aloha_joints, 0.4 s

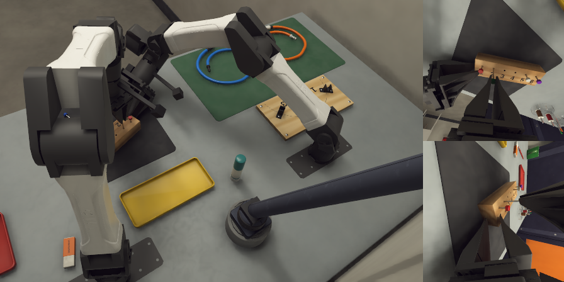R joints 32 58 60 41 30 24, 405 97 831, -30 83 -47, -15 45 88, 26. L joints 27 16 95 62 99 49, 365 134 881, 19 7 -98, -38 92 -1, 9. Camera -139 265 1523, 43 -37 -82, -54 -84 9
[0.477, 0.273, 1.654, 1.078, 1.720, 0.858, 0.12, 0.553, 1.018, 1.047, 0.720, 0.527, 0.424, 0.35]

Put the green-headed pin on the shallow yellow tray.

[0.493, 0.207, 1.649, 1.187, 1.670, 0.878, 0.10, 0.554, 1.018, 1.047, 0.720, 0.528, 0.424, 0.34]
